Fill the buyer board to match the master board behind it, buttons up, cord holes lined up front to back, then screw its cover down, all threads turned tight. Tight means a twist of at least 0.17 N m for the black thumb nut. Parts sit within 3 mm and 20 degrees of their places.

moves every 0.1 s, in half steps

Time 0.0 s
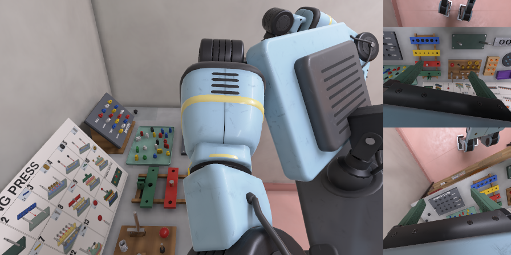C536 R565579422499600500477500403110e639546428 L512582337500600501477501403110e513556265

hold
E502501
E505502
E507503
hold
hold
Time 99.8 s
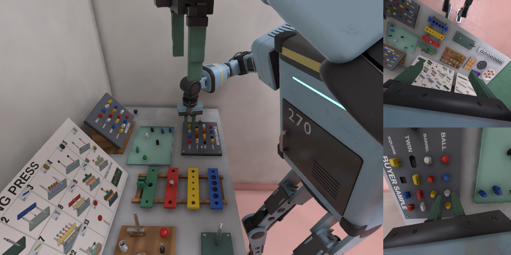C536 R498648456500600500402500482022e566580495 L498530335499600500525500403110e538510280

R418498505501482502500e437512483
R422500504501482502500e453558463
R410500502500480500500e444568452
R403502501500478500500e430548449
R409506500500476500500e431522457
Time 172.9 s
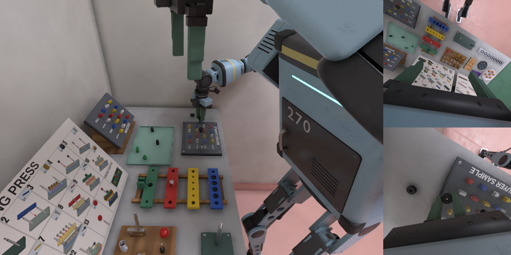C536 R514647475500600500553500415024e586577498 L498530337499600500525501403110e538510281

R500498500502614499500e508532488
R500498500500614500500
R500498500501614502500
R500498500501614502500
R500498500500614500500
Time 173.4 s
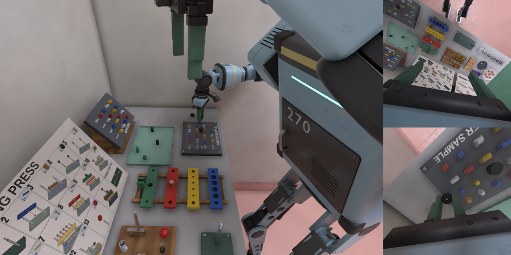C536 R514647475500600500449500414024e589588493 L498530337499600500525501403110e538510281

R500498500500614500500
R498498501500614500500
R498498501501614502500e502546467
R498498501501614502500
R498498501501614502500
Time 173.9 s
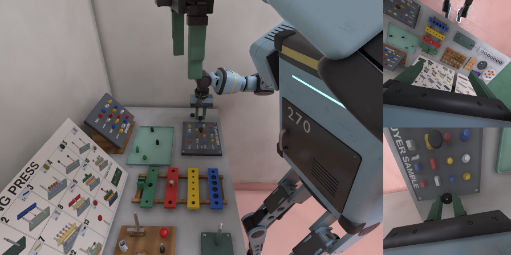C536 R515647475500600500400500505024e591602484 L498530337499600500525501403110e538510281

R496496502501612502500
R496496502501576502500
R496496502501530502500
hold
hold
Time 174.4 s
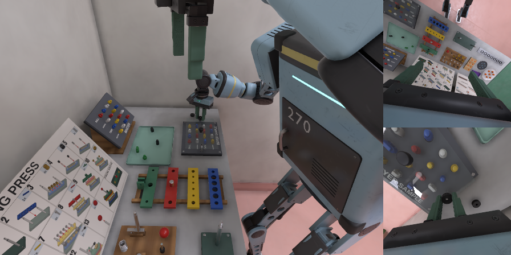C536 R515647475500600500413500549024e590610477 L498530337499600500525501403110e538510281

R496496500501498502510
R496496500501498502507
R500500500
hold
R502500499500482500500e504478520
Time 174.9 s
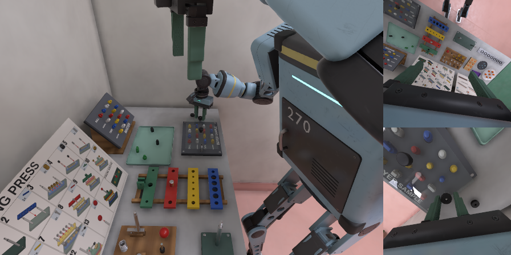C536 R514647475499600500411499547031e589610477 L498530337499600500525501403110e538510281

R500500500500438500500
R501500502500400500500
R502502499499388498500e502442547
R502500499499386498500
R500500500500386500500
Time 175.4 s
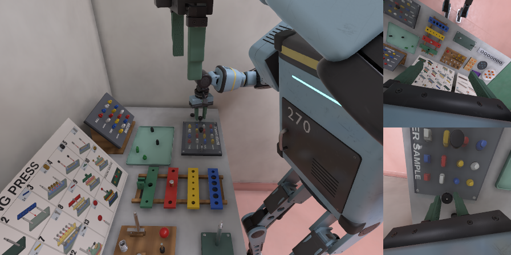C536 R514647475500600501411500455031e590596488 L498530337499600500525501403110e538510281

R500500500500386500500
R500500500500386500500
R500500500500386500500
R500500500499386498500
R500500500499386498500
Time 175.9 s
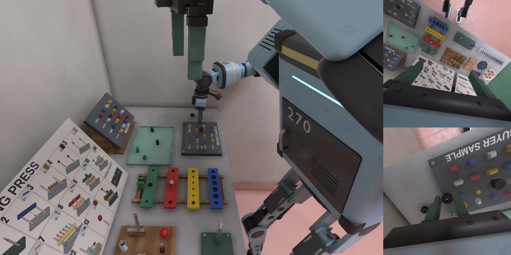C536 R514647475500600501499501400031e588583496 L498530337499600500525501403110e538510281

R500500500500386500500
R502500499500384500500
R500498500500384500500e489460515
R500500500500386500500
R500500500500386500500
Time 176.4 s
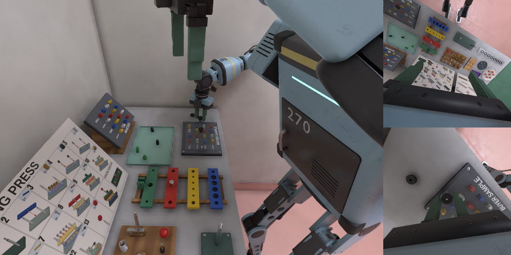C536 R514647475499600501588501453031e585573500 L498530337499600500525501403110e538511281

R500500500500386500500
R500500500499386498500
R500500500500386500500e488472507
R501500502500386500500
R500500500500386500500
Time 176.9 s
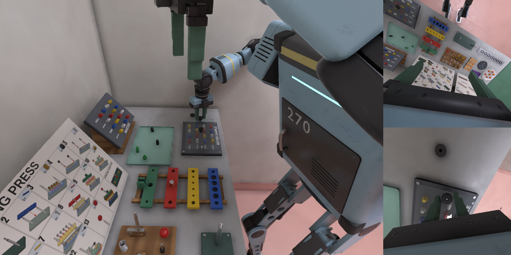C536 R514647475500600501588500547031e582566502 L498530337499600500525501403110e538511281

R500500500500386500500
R500500500500386500500
R500500500500386500500
R500500500500404500500e493484503
R500500500500448500500
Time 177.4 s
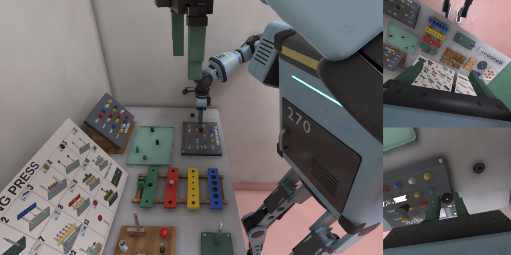C536 R514647475499600501500499600031e580562502 L498530337499600500525501403110e538510281

hold
hold
hold
R500498500500500500469
hold
hold
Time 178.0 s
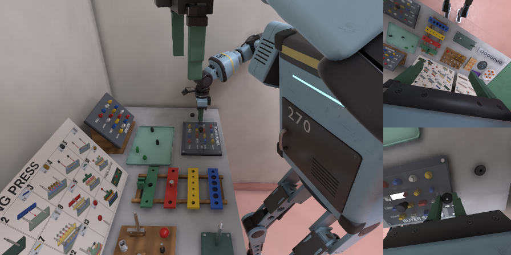C536 R514647475499600501498499600024e580562502 L498530337499600500525501403110e538510281

hold
R500500500500518500500
R500500500500564500500
R500500500500602500500
R500500500500616500500e506512498
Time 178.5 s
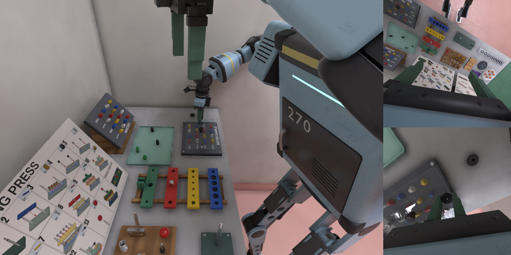C536 R514647475500600501540500592024e581564502 L498530337499600500525501403110e538510281

R500500500500618500500
R500500500500616500500
R500500500500616500500
R500500500500618500500e511520495
R500500500500618500500
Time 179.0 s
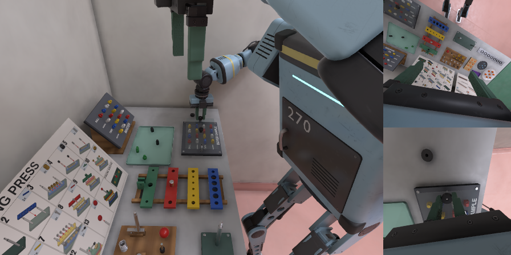C536 R514647475500600500599500516024e583569501 L498530337499600500525501403110e538510281

R501500502500616500500
R501500502500616500500e512524493
R501500502500618500500
R500500500500618500500
R500500500500618500500
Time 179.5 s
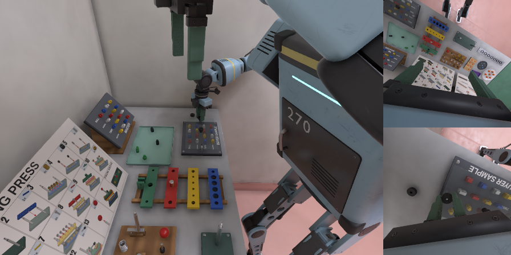C536 R514647475500600500548500412024e586577498 L498530337499600500525501403110e538510281

R500500500500616500500
R500500500502616499500
R500500500502618499500
R500500500501618502500e508542477
R500500500501616502500
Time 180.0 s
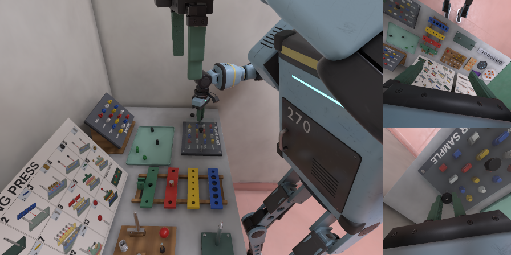C536 R514647475500600500451500413024e589588493 L498530337499600500525501403110e538510281

R500500500500616500500
R498498501500616500500
R498498501501618502500
R498498501501600502500
R497498499500556500500
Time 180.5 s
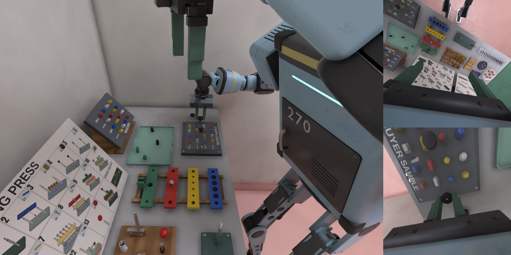C536 R515647475500600501400500510024e591602484 L498530337499600500525501403110e538510281

hold
hold
R497500499499540503500e502488510
R497500499501578502500e503482514
R498500501501592502500e499502498
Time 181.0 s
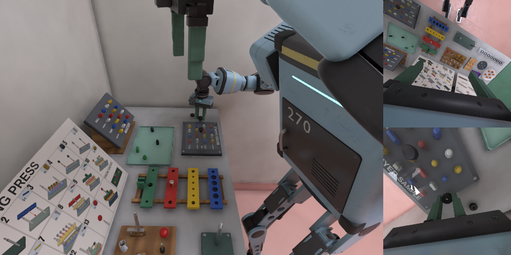C536 R515647475500600501410500544023e590601485 L498530337499600500525501403110e538510281

R496498502501588502500
R498498501501556502500
R496500502501520502500
hold
hold
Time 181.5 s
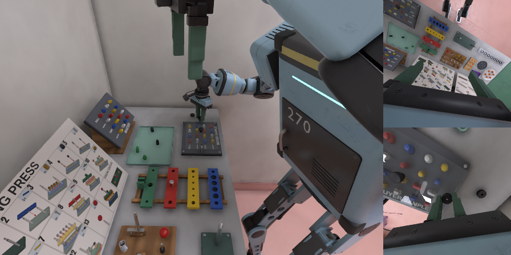C536 R514647475500600501435500576023e590605482 L498530337499600500525501403110e538510281

R498500501500502500510
hold
hold
hold
R500494500
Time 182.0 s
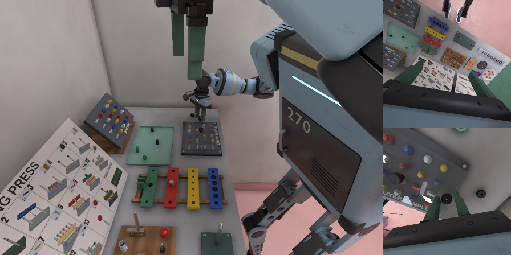C536 R514647475500600501436500577033e590605482 L498530337499600500525501403110e538510281

R500472500
R498454505500492500503e494474522
R489474531500462500500e493454537
R478502557500428500500
R472510574500412500500
